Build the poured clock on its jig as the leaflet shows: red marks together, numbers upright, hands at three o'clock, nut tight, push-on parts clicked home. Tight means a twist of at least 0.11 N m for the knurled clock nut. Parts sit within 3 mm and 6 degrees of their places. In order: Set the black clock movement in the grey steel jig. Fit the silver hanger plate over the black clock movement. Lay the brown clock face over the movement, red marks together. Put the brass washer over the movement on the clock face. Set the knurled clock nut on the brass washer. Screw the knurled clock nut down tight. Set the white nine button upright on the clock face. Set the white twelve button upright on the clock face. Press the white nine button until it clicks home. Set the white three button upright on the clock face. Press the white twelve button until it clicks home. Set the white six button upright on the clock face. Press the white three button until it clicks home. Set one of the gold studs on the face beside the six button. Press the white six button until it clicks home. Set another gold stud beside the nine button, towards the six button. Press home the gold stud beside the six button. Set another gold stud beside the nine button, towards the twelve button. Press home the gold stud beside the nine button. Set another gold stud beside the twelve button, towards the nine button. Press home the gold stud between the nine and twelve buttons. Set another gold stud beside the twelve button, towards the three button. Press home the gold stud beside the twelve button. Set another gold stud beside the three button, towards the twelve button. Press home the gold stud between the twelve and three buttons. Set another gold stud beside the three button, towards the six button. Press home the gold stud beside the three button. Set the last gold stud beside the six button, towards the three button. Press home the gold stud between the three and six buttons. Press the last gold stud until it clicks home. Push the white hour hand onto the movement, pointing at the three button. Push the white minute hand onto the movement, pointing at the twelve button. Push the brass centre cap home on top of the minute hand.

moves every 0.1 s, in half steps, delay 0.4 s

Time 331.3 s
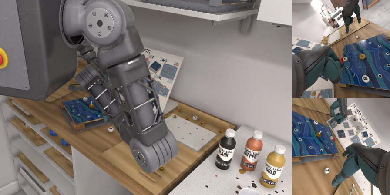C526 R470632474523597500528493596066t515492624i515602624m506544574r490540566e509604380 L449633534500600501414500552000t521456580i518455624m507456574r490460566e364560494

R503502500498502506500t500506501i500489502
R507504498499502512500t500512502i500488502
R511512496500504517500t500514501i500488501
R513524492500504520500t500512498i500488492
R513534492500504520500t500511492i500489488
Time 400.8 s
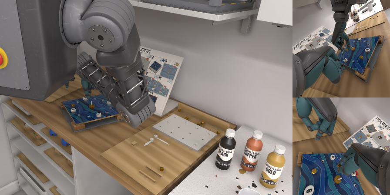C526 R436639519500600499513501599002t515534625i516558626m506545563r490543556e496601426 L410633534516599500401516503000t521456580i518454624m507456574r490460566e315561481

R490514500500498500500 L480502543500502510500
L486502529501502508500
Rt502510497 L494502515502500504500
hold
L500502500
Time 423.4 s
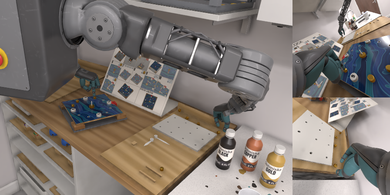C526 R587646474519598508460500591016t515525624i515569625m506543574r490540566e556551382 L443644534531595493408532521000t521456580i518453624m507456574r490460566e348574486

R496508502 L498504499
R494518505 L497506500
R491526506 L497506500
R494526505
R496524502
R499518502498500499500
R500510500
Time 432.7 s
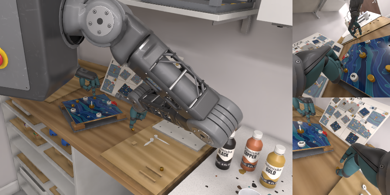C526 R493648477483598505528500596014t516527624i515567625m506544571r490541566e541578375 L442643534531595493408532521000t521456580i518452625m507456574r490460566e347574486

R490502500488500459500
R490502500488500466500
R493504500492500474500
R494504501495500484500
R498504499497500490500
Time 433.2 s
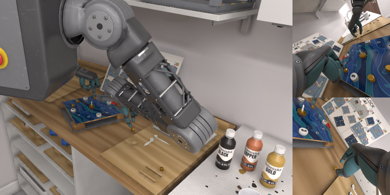C526 R491646477523597494528500596014t516527624i515567625m506544574r490541566e531591385 L442643534531595493408532521000t521456580i518452625m507456574r490460566e347574486

hold
hold
hold
hold
hold
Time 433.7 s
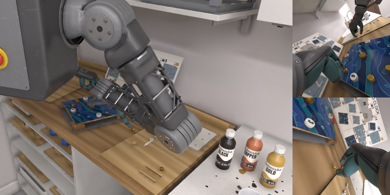C526 R491647477543590488528500596014t516527624i515567625m506544574r490541566e524596391 L442643534531595493408532521000t521456580i518452625m507456574r490460566e347574486

hold
R503504502500500503500
R505510504501502506500
R505516504501502508500
R505518504501502508500
R505520504
R506520502
R503518500
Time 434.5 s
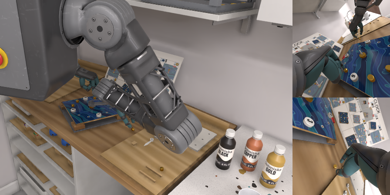C526 R491648477541591488528500596014t516527624i515567625m506544574r490541566e525596391 L443643534531595493408532521000t521456580i518452625m507456574r490460566e347574486

R503514500
hold
hold
hold
hold
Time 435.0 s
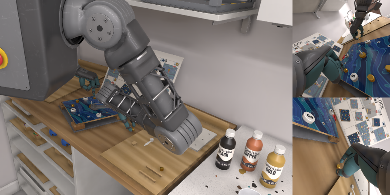C526 R492653478538592488529501596014t516527624i515567625m506544574r490541566e525596390 L442643534531595493408532521000t521456580i518452625m507456574r490460566e347574486

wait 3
R500504500t499505500i500496500
hold
R498504499t500505500i500496500
Rt500505500i500496500
Rt500504500i500496500
Rt500504500i500495500
Rt500505500i501495500
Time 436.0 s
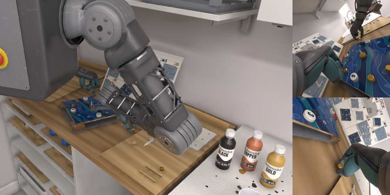C526 R492654478538592488529501596010t515530624i515565625m506544574r490541566e524596390 L442643534531595493408532521000t521456580i518452625m507456574r490460566e347574486

Rt500504499i500497499
Rt501508497i501493497m500500497r500500497
Rt501508497i501492497
Rt501510497i502490497m500500497
Rm500500497r500500497
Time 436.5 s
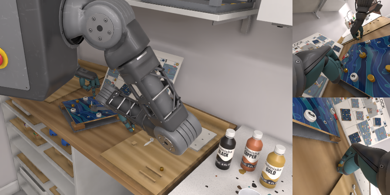C526 R492654478538592488529501596003t515534625i515560626m506544574r490541566e524596390 L442643534531595493408532521000t521456580i518452625m507456574r490460566e347574486

R500498500m500500497 L500496500
R500488500m500500497r500500497 L501482506500498503500
R499478502499498502500 L499464514502496507500
R496462509501496506500m500500497r500500497 L496454535504494515500
R488452519503496510500e512492514 L494456551504490521500
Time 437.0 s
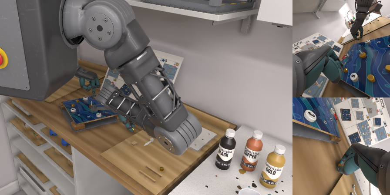C526 R492654478538592488529501596002t515535624i516560625m506544570r490541563e524596390 L442643534531595493408532521000t521456580i518452625m507456574r490460566e347574486

R477446538504492515500 L493466562504488525500
R464450555506488522500m500500497r500501498 L492478567504486528500
R453456570507484530500 L493488562502488527500
R450466577508480536500 L494496551502490524500
R445476584506480539500m500501499r499501499 L497500538502492517500e543474512
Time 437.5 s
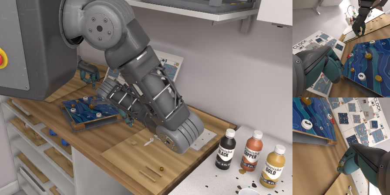C526 R491647479535593489527501596002t515536624i516560625m507544566r490541558e526595391 L442635540523597496404523517000t521456580i518452625m507456574r490460566e347567490

R442484584504480541500 L498502526502494511500
R443492587504480541500
R445500586503480540500 L500502503500498503500
R447506585501480538500
R447512580500480537500
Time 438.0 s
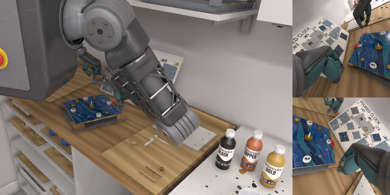C526 R479638497510599498513501599002t515536624i516560625m507545563r490542556e524596400 L439632554502600500400502508000t521456580i518452625m507456574r490460566e358559495

R456516569500484533500
R462522557500486527500 L498500499
R470524543499490522500
R479524532499492514500
R488522519498496509500
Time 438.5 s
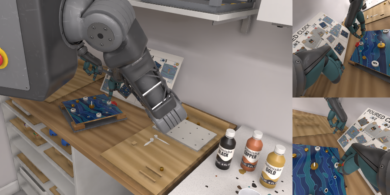C526 R463637519477597498494501600002t515536624i516560625m507545563r489542556e518597415 L439632556500600501400500506000t521456580i518452625m507456574r490460566e361557495

R494520511499498504500
R498514503
hold
hold
hold
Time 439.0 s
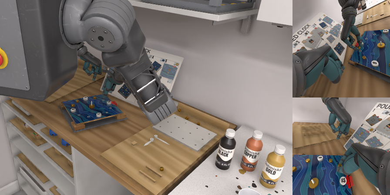C526 R456643530461592494486500599002t515536624i516560625m507545563r489542556e512596424 L439632556500600501400500506000t521456580i518452625m507456574r490460566e360557495

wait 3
R500502500
R500504497
R500504497
R500504497
R500504500
R500506500
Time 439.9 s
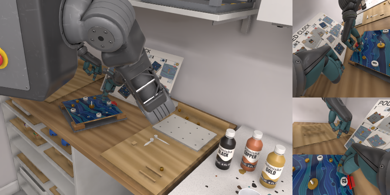C526 R455644530460591494486500599002t515536624i516560625m507545563r489542556e511596425 L439632556500600501400500506000t521456580i518452625m507456574r490460566e360557495

R500506500
R500504500
hold
Rt502509497i501491497r500501500
hold
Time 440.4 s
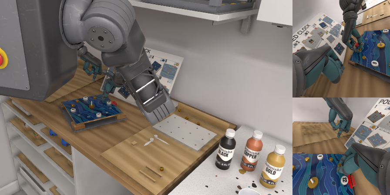C526 R455646530460591494486500599002t515536624i516560625m507545563r489542556e511597424 L439632556500600501400500506000t521456580i518452625m507456574r490460566e360557495

hold
hold
hold
hold
R500502500t500504499i501495499
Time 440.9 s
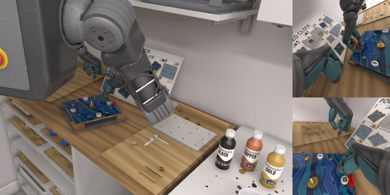C526 R455646530460591494486500599002t516536624i516560625m507545563r489543556e511597424 L439632556500600501400500506000t521456580i518452625m507456574r490460566e360557495

Rt499500500i500499500
Rt500498500i500502500
R500496500t500496500i499504500 L501500498
R500484500t500491500i499508500m500500502r500499502 L508496486499500494500
R505472496t499492500i499508500m500498506r500499505 L516494472500500490500
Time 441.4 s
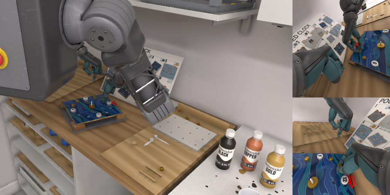C526 R455646530460591494486500599003t517535624i516560626m507545563r489543556e511597424 L439632556500600501400500506000t521456580i518452625m507456574r490460566e360557495

R522466484501496498500i500504500m500499504 L525496454500498483500
R545466466501492496500m500499507r500499505 L534500435498496476500
R569472452500488493500m500500505r500499505e569476462 L540512420497494470500
R583478442502486491500m500500505 L545524416500494467500
R593484439502484491500r501499503 L539540427499496472500
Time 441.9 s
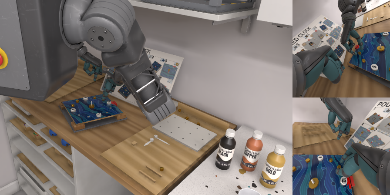C526 R456643529460592494485500599015t516527624i515568626m507544566r489542559e512596424 L441631553504600501400504506000t521456580i518452625m507456574r490460566e357558495

R596488439502482491500m499500502 L529548444498498479500
R599492444503482490500 L516546469500498487500
R601494448503482490500 L508538486
R602498451503480490500m500500501 L502522497e508510496
R604498458503480490500 Le504500501
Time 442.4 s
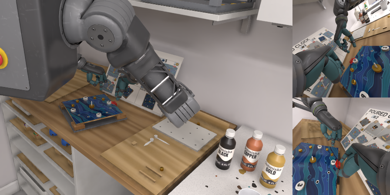C526 R475637516467594491474500597016t516525624i515568626m507544573r490541565e527591414 L452637533528596500404528501000t521456580i518452625m507456574r490460566e345568489

R608500463506480489500
R608502469506480489500
R611504475506478489500
R610506483506478489500
R613510489507478488500
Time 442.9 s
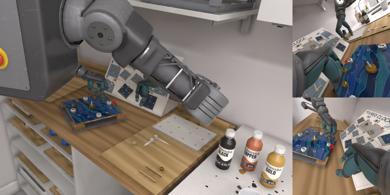C526 R505636502479597490457500590016t516525624i515568626m506543574r490541565e544577399 L454643531532595500405532501000t521456580i518452625m507456574r490460566e346575486

R611512498507478488500
R607514507508476489500
R598516516508478489500
R587518520507480490500
R573520522506484492500
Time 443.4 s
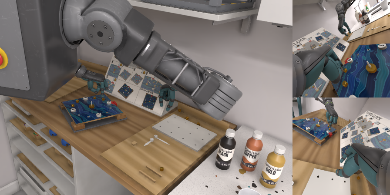C526 R531637498490599492442500581016t516525624i515568626m506543574r490541565e548572396 L454643531532595500405532501000t521456580i518452625m507456574r490460566e346575486

R557520520505486494500
R541520516505490494500
R526518512504494495500
R515518506
hold
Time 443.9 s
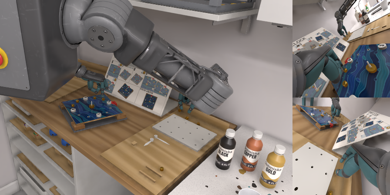C526 R554642502498600498429500570016t516525624i515568626m506543574r490541566e545574406 L454643531532595500405532501000t521456580i518452625m507456574r490460566e346575486

R502504501
hold
hold
hold
hold
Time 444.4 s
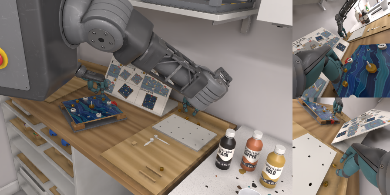C526 R559646504500600500426500567016t516525624i515568626m506543574r490541566e543575413 L454643531532595500405532501000t521456580i518452625m507456574r490460566e346575486

hold
R496508499 L500504500
R491518498 L499508502
R487526498
R488526496
R491522496
R494518495
R497510498
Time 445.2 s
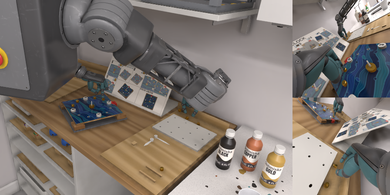C526 R558648504500600500426500567016t516525624i515568626m506543574r490541566e542575413 L454644531532595500405532501000t521456580i518452625m507456574r490460566e347575485

hold
hold
hold
hold
hold
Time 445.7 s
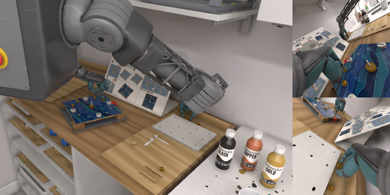C526 R556652503500600500426501567016t516525624i515568626m506543574r490541566e541577413 L453644531532595500405532501000t521456580i518452625m507456574r490460566e347575485

hold
R501502498t500505500i500494500
hold
Ri500494500
Rt499504500i500493500
Rt499504500i500493500
Rt500504500i501493499
Rt500504500i501492499
Rt500502499i501495498
Rt500507498i501492498m500500498r500500499
